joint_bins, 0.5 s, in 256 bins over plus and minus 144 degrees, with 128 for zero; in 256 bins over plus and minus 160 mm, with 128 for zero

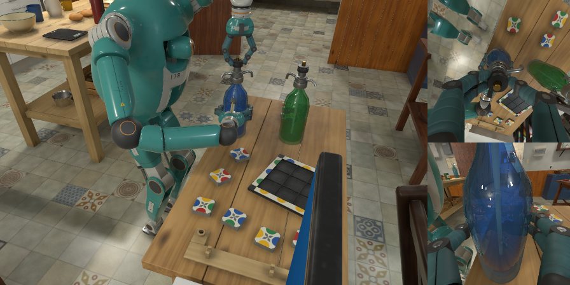R joints 48 45 -45 91 136 -62 -2, 389 -12 113, -30 94 -15, 95 30 0, 86, tips 0 -51 145, 12 53 147, -12 52 147. L joints 134 44 -92 103 -59 78 114, 389 -5 301, -1 0 -100, 85 53 0, 30, tips 0 23 145, 12 -22 146, -12 -25 146. Torso joints 452. Base. Camera 798 -975 708, -37 72 -59, 89 46 1

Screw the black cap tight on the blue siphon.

128 128 128 128 128 128 128 143 128 128 128 128 128 128 128 128 128 123 127 135 128 124 133 80 23 128 117 123 128 136 126 128 137 125 128 128 128 128
